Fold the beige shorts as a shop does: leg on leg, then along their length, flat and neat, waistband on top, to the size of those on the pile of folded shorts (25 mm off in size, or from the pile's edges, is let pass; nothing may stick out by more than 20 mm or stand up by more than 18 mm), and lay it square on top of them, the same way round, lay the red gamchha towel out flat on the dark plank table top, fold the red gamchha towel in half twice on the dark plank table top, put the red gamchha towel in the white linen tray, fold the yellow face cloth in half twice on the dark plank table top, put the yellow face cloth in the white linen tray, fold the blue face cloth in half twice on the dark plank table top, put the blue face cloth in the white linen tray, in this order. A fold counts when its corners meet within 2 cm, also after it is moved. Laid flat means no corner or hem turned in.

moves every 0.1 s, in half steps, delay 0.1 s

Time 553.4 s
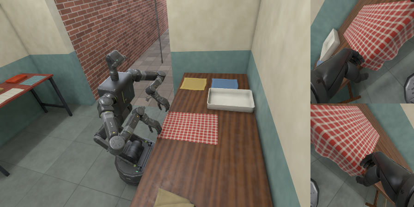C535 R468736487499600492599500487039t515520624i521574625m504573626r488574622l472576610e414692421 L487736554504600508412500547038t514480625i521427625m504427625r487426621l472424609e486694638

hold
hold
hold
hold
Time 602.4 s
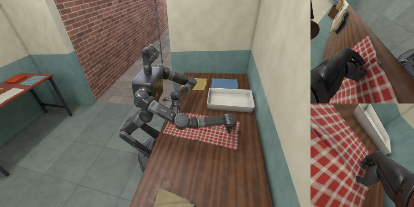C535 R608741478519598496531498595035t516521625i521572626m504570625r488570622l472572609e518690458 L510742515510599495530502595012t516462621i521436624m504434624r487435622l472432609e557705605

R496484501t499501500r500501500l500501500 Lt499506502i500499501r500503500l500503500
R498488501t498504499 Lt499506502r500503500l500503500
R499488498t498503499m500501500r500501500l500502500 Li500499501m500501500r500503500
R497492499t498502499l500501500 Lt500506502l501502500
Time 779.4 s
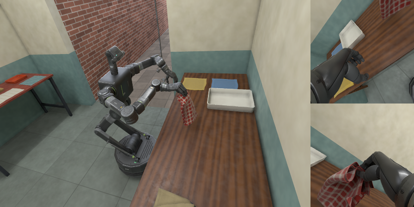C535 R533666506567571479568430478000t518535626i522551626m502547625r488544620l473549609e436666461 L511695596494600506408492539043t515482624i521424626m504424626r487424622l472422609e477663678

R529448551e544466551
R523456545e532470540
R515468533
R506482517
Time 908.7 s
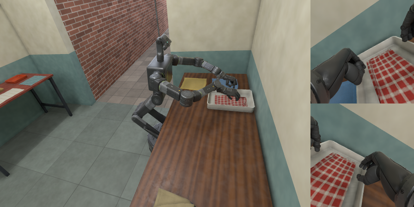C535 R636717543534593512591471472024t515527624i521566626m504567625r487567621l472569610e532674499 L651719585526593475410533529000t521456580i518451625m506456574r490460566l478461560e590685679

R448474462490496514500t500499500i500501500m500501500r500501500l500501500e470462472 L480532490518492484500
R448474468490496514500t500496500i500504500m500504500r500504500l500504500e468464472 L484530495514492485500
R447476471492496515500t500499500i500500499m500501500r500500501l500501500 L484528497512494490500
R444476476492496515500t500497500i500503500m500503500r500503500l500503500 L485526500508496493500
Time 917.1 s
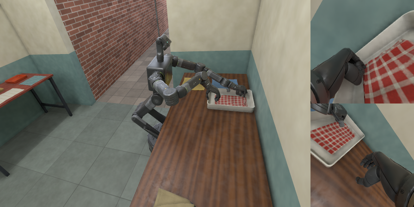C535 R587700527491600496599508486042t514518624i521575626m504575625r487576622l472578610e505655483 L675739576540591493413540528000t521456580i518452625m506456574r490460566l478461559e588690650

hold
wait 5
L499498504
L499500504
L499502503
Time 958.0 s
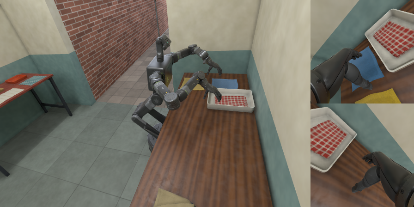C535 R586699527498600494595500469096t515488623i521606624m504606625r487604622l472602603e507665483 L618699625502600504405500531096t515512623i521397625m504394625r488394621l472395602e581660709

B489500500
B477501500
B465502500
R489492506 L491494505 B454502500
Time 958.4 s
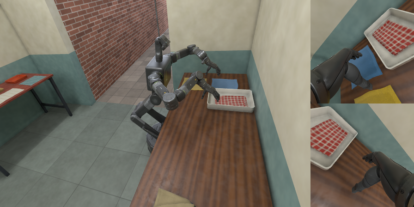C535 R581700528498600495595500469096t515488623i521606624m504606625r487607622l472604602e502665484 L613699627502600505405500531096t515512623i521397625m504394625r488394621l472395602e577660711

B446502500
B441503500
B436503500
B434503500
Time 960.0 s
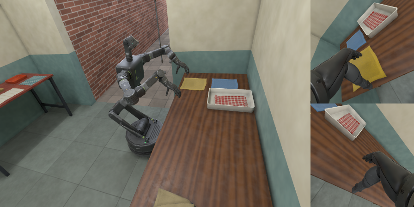C535 R512699554498600494595500469096t515488623i521606624m504606625r487607622l472604602e432665510 L544699652501600505405500531096t515512623i521396625m504394625r488394621l472395602e507660736

hold
hold
hold
hold
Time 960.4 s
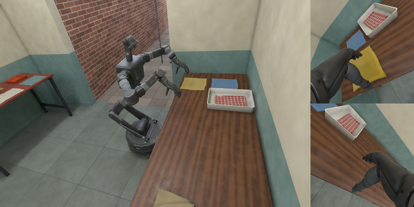C535 R512699554498600494595500469096t515488623i521606624m504606625r487607622l472604602e432665510 L543699652502600505405500531096t515512623i521396625m504394625r488394621l472395602e507660736

hold
hold
hold
hold
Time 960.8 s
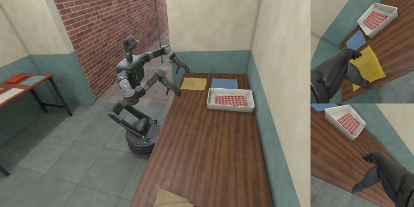C535 R512699554498600494595500469096t515488623i521606624m504606625r487607622l472604602e432665510 L544699652501600505405500531096t515512623i521396625m504394625r488394621l472395602e507660736

hold
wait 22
R494502500t500505501i500496501m500496500r500496500l500498501 L503502501501500502500t500494502i500504501m500504500r500504500l500503502
R491508497501500497500t500509503i500498501m500499500r500494500l500496502 L507510502501500504500t500491502i500505501m500508500r500508500l501506503
R486516494501500496500t500521503i500492502m500495500r500494500l500496502 L513520502502500506500t500491501i500503500m500505500r500505500l501508504
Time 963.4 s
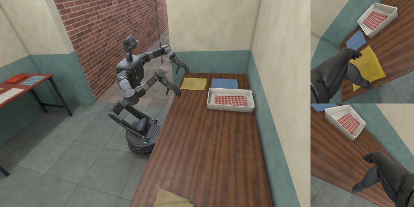C535 R512699554498600494595500469096t515489623i521605625m504605625r487605622l472603603e432665510 L544699652501600505405500531096t515511623i521398625m504395625r488395622l472396602e507660736

R481520493500500494500t500506500i500494500r500498500l500499500 L518526503502500506500i500501499m500506500r500506500l500504502
R479524494499500492500i500495500m500491500r500495500l500496502 L521530501502500508500t500496500i500503498m500505500r500505500l500505503
R479524494499500492500t500497498i500496499l500496502 L520532504502500508500t500495500m500507500r499507500l500506503
R479526494499500492500t500503500i500496500r500495500l500493504 L520534502502500506500t500495500i500490497m500505500r499505500l500507503
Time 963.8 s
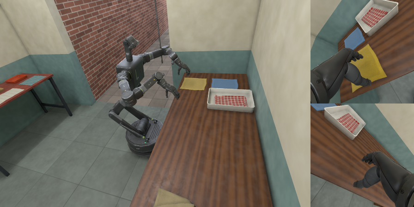C535 R509703553502600495595496469082t515501625i521597626m504599625r488599622l472599605e427667509 L547704653497600506405495531082t515502624i521406628m504403625r488404621l472403606e508662735

R480526496501498491500t500506500i500495500m500495500r500495500l500493503 L518534503502500506500t500495500m500507500r500505500l500505502
R480526496501498491500t500505500i500495500m500495500r500495500l500494502 L518536503502500506500t500495500r500505500l500504501
R479526494501500489500t500504500i500495500m500495500r500495500l500495501 L516536503502500506500t500495500m500505500r500505500l500504500
R479528494499500490500t500504500i500495500m500495500r500495500 L515538501501500504500t500495500m500505500r500505500l500503500
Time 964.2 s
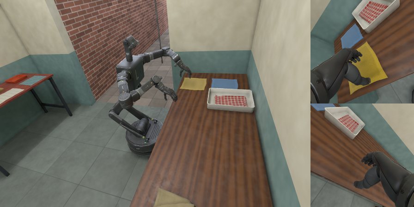C535 R505709552508600495595491470071t515505624i521591625m504592625r488592622l472591609e420670507 L551711653492599508406490531076t515495624i521397625m504411625r487410621l472411609e509665734

R480530496499500490500t500504500i500495500m500495500r500495500l500496500 L515538501t500496500m500505500r500505500l500504500
R480530496501500489500t500504500i500495500m500495500r500495500 L515538501501498502500t500496500m500505500r500505500l500504500
R480528496501498489500t500504500i500495500m500495500r500495500l500497500 L513538502501498502500t500496500m500505500r500505500l500504500e504510492
R480528496500498487500t500502500i500499500m500499500r500495500l500498500 L513540502t500496500m500505500r500505500
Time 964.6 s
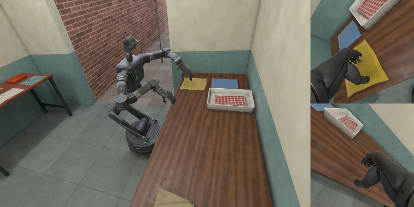C535 R502715551515599495594484470060t515509624i521584625m504585625r488586622l472585609e413672506 L554719653489599509406487531068t515490624i521396625m504417625r487417621l472417609e510668732

R480528498500500487500t500511500i500495500m500497500r500496500l500497500 L511540503t500496500m500504500r500504500l500503500
R479532499500500487500t500501500i500498500r500498500 L511542503500500500500t500497500m500503500r500503500
R480532496498500488500t500504500i500497500r500498500l500498500 L509544501t500497500r500502500
R480532496498498486500t501512498i500492499m500495499r500498500 L509546501t500501500i500504501r500494500l500494500
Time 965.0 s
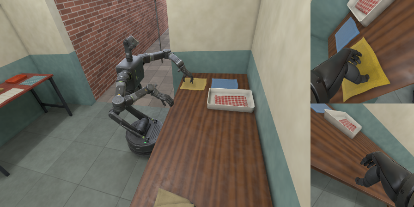C535 R499721550523597495592476470049t515517624i521579625m504582625r488581622l472582609e406674506 L557728654488599509406486530061t515485624i521396625m504423625r487422621l472421609e510671731

R480532498500498485500t500501500i500499500m500499500r500498500 L506546500t501492499i500509502m500503499r500494500
R483528499500500487500t500496500i500501500m500498500 L507538502t500499500i500504501m500501500r500502500l500502500
R487520500499500492500 L504528501t500499500i500506500r500505500l501504500
R492510501 L503516501i500509499r500505500l500504500
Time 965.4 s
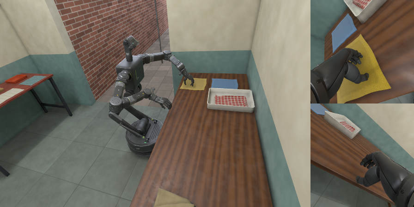C535 R495727549532595495590468471044t515519624i521577625m504579625r488579622l472581609e400675506 L559737654488599509406486530051t515481624i521403626m504425625r487419622l472417610e510675730

R496502501499500498500 Li500509499m500499500l500502500
Li500510500
Li500512500
Lt500491499i500504500m500503499
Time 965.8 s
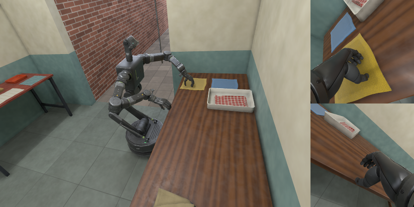C535 R495729549534594494589466471047t515516624i521578625m504578625r488579622l472581609e399676506 L559739654488599509406486530048t515482624i521414625m504424625r487423622l472421610e510676729

Lt501477495i500508499m500508498r500502500l500502500
Lt500502500i500504500m500499500r501500500l500500499
R501500502 Lr500499500l500499500
L501498502r500499500
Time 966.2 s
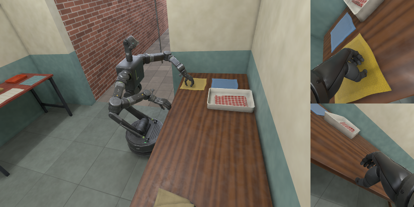C535 R495729549534594494589466471047t515516624i521578625m504578625r488579622l472581609e399676506 L559739654488599509406486530027t516469622i521424625m504428624r488424622l472423609e510676729

hold
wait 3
L498500501
hold
L498502501
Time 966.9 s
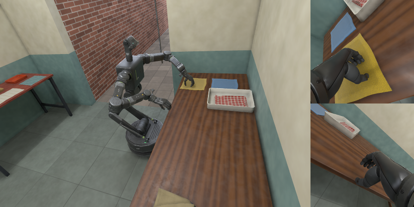C535 R495729549534594494589466471047t515516624i521578625m504578625r488579622l472581609e399676506 L559739654489599509406486530043t515482624i521424625m504424625r488423622l472421610e510676729

hold
hold
L498500501
hold
hold
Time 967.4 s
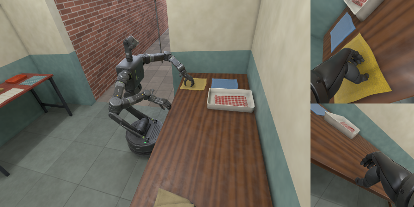C535 R495729549534594494589466471047t515516624i521578625m504578625r488579622l472581609e399676506 L559740654489599509406486530043t515482624i521424625m504424625r488423622l472421610e510677729

L499500503
Li501500500
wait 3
L498500501
hold
L498502501i500499500
L497502499
L497502497
L493500492
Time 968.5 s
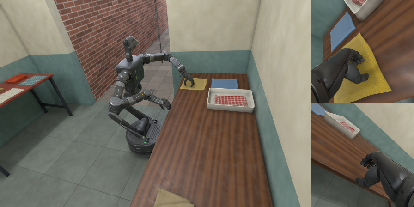C535 R495729549534594494589466471047t515516624i521578625m504578625r488579622l472581609e399676506 L559740654489599509406487530043t515482624i521424625m504424625r488423622l472421610e510677729

L491502484
L486502475
L481502468
L476502459
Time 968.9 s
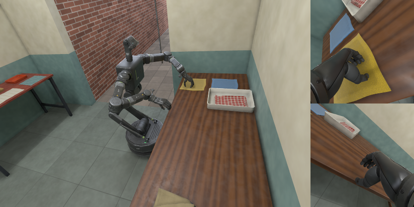C535 R495729549534594494589466471047t515516624i521578625m504578625r488579622l472581609e399676506 L557740650489599509406487530043t515482624i521424625m504424625r488423622l472421610e511677727

L473502450
L469502443
L465502438
L465502436
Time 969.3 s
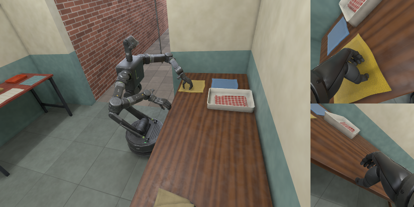C535 R495729549534594494589466471047t515516624i521578625m504578625r488579622l472581609e399676506 L552740640489599509406487530043t515482624i521424625m504424625r488423622l472421610e513679721

L465502438501500502500
L466504435m500501501
L465504436
L465502438
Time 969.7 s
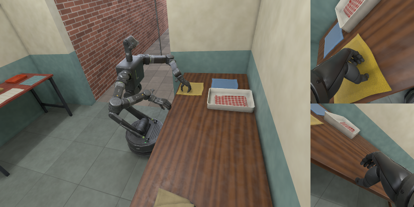C535 R495729549534594494589466471047t515516624i521578625m504578625r488579622l472581609e399676506 L546740628489599509406487530043t515482624i521424625m504424625r488423622l472421610e516681711

L466502441m499500500
L475502455500498500500
L486502477
Lm500499500
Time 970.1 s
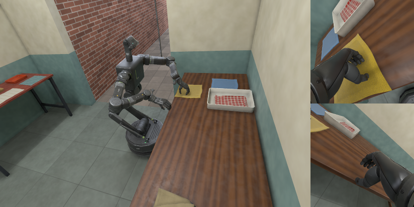C535 R495729549534594494589466471047t515516624i521578625m504578625r488579622l472581609e399676506 L541740617489599509405487529042t515482624i521424625m503425626r488423622l472421610e517683701

L498502501i501498501
hold
L497502499
L493504492501502502500
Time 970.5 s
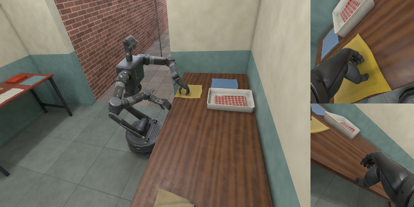C535 R495729549534594494589466471047t515516624i521578625m504578625r488579622l472581609e399676506 L541740617489599509405487529043t515482624i521424626m504424625r488423622l472421610e517683700

L488504481
L479502467
L473502454m501499499
L468504445501502502500
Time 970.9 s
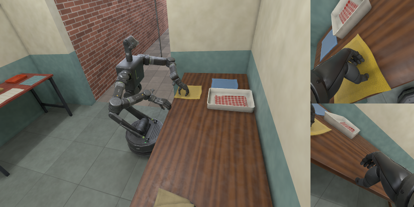C535 R495729549534594494589466471047t515516624i521578625m504578625r488579622l472581609e399676506 L538740612489599509405487530043t515482624i521424626m504424625r488423622l472421610e517683696

L466504441
L465502442500504500500m500500501
L465502442i501499500
L465504444
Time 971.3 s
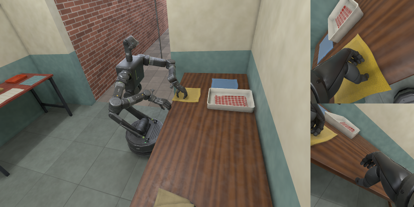C535 R495729549534594494589466471047t515516624i521578625m504578625r488579622l472581609e399676506 L532740601489599509406487531043t515482624i521424626m504423625r488423622l472421610e516685685

L467502443501502502500
L468502445m500501500
L469502451
L474502460499502503500m499500500
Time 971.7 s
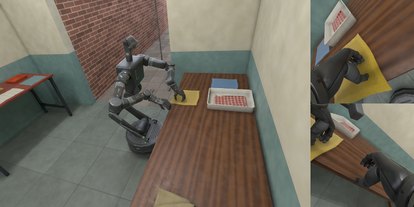C535 R495729549534594494589466471047t515516624i521578625m504578625r488579622l472581609e399676506 L526740590489599510406487532043t515482624i521424625m504424626r488423622l472421610e514686674

L482502470
L489502485
hold
L498502501500500500500
